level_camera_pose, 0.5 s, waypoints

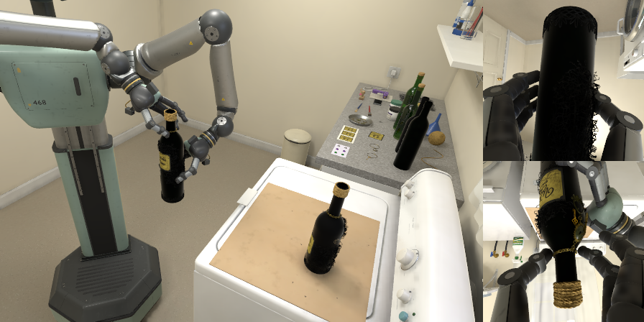R -182 437 831, 67 71 -23, 33 0 94, 36, tips 0 -25 145, 23 58 147, 0 29 149, -23 58 147. L -178 596 833, -66 48 -58, 67 1 -74, 67, tips 0 45 145, 23 -39 147, 0 -40 147, -23 -36 146. Camera 731, 5 54 84, 100 -8 0
R455609458567571477533500594036t500500500i500500500m500500500r500500500 L455649458434548442567501426067t500500500i500500500m500500500r500500500

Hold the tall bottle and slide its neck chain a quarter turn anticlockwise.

R455609458567571478530500595030m500494501 L456649458434548442567501426052t500477496i500515498m500516498r500511498
